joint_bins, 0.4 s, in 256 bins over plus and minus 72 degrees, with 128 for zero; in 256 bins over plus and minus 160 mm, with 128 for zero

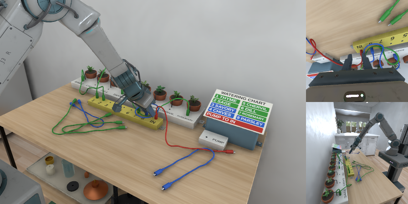R joints 28 36 13 110 -71 6 64, 631 -179 100, 52 -15 -84, 26 97 -1, 30. Torso joints 427. Base. Camera -76 -588 625, 75 42 -51, 51 -86 4

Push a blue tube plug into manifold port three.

157 134 163 123 149 155 95 69 128 128 128 128
